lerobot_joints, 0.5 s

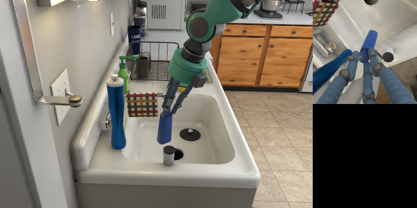R joints -58 17 18 99 1 27 -127, 437 656 169, 17 28 -94, 11 -96 -27, 25. Torso joints 163. Camera -322 686 603, 88 1 -48, 2 -100 2
{"j1.pos": -58.0, "j2.pos": 16.7, "j3.pos": 18.3, "j4.pos": 98.5, "j5.pos": 0.7, "j6.pos": 27.2, "j7.pos": -127.5, "grip.pos": 20, "t1.pos": 162.5}

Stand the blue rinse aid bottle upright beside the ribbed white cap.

{"j1.pos": -58.1, "j2.pos": 7.1, "j3.pos": 21.5, "j4.pos": 109.8, "j5.pos": -5.6, "j6.pos": 22.7, "j7.pos": -115.8, "grip.pos": 14, "t1.pos": 162.6}
